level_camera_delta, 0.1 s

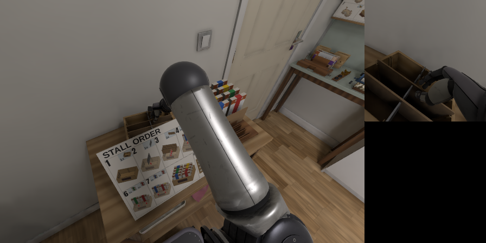R -138 532 486, -35 92 -20, -37 6 93, 14, tips 13 26 104, 20 53 106, 5 53 106, -8 34 55. Base. Head -29 49. Camera 650, 0 75 66, 100 0 0

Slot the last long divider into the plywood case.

R507472499501499501501t500500500i500500500m500500500r500500500 B500500500
